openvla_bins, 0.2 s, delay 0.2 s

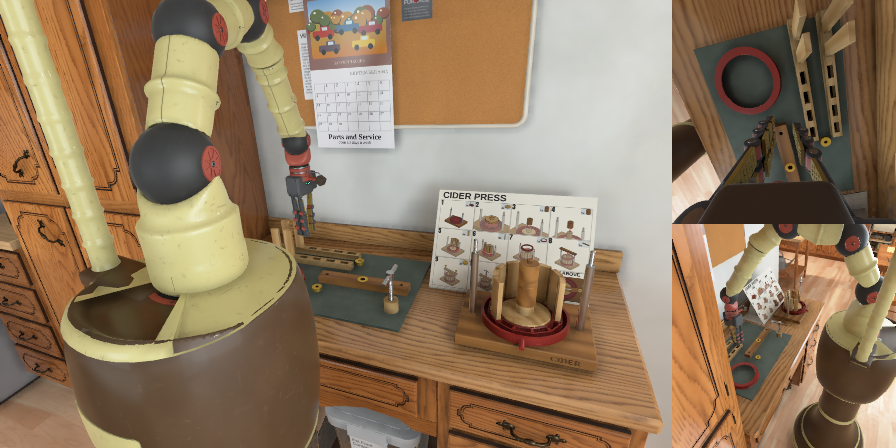R -92 11 1319, 9 92 38, 57 -36 74, 28. Base. Camera 699, -9 -92 -39

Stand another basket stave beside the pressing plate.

107 121 155 127 117 123 55 128 128 128
